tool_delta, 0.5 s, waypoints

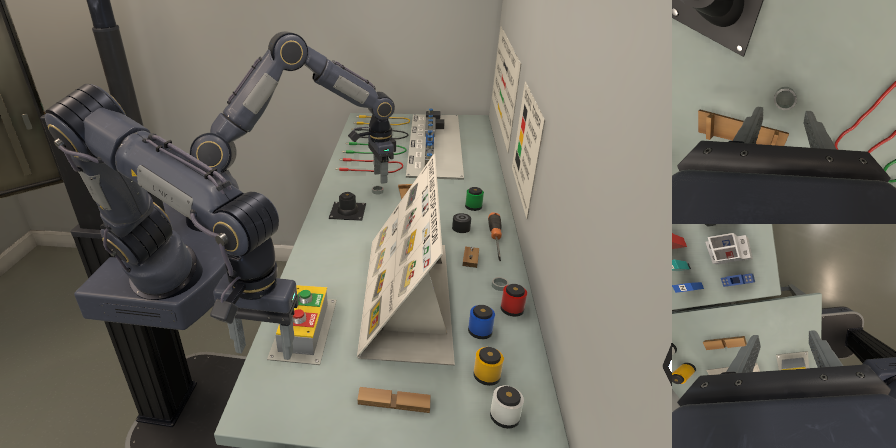R -137 568 574, -1 100 0, -98 -1 21, 67. L 110 710 1446, 0 100 0, -23 0 97, 56. Base. Camera 769, -2 52 85, 100 4 0

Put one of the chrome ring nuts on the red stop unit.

R500500500 L510501544
